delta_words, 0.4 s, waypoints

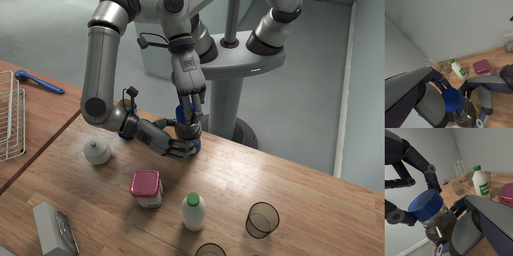R -30 568 417, 70 53 48, 52 7 -85, 68, tips 17 6 137, 26 93 138, 6 89 138, -15 85 134. L -25 473 423, 1 99 -12, -34 12 93, 55, tips 16 -16 137, 26 -88 138, 6 -88 138, -11 -28 71. Camera 654, -2 79 61, 100 2 0

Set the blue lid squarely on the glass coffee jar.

R right 0 tipaway 0 close 15t503543492i498473496m500483496r501495499 L down 9 away 1 tipaway 6 ccw 1 tipleft 1 close 15t504459488i498521496m500522494r500500500
